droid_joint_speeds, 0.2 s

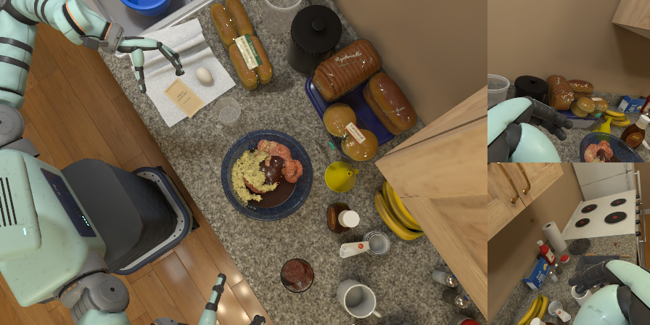R joints 36 122 32 110 -129 126 -79, 358 -364 503, 86 24 -44, 10 -94 -32, 81, tips 13 -10 103, 18 89 104, 3 90 105. L joints 68 69 -21 120 109 -70 111, 458 93 328, -8 -88 -47, -99 4 10, 76, tips 13 12 102, 18 -80 107, 3 -74 106. Torso joints 242. Camera 440 -247 1144, 7 10 -99, 83 -55 0

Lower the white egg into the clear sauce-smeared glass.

[-0.02, 0.03, 0.02, -0.01, 0.03, -0.02, 0.02, 0.00, 0.000, 0.000, 0.000, 0.000, 0.000, 0.000, 0.000, 0.000, 0.000, 0.00, 0.00, 0.00, 0.00, 0.00, 0.00, 0.00, 0.18, 0.000, 0.000, 0.000, 0.000, -0.003, -0.004, 0.004, 0.076, -0.025, 0.000]
